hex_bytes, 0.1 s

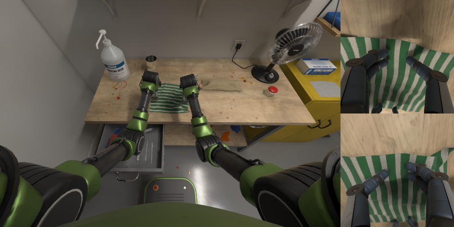R 105 715 567, 0 100 0, -15 0 -99, 34, tips 0 -26 145, 12 25 147, -12 26 147. L -100 715 596, 0 100 0, 6 0 100, 35, tips 0 26 146, 12 -25 147, -12 -25 147. Base. Head 0 58. Camera 1638, 0 85 53, 100 0 0

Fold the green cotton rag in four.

800800816800800800BAF8008008008008008008008008008007F980B800800800BA1800800800800800800800800800800800800800800
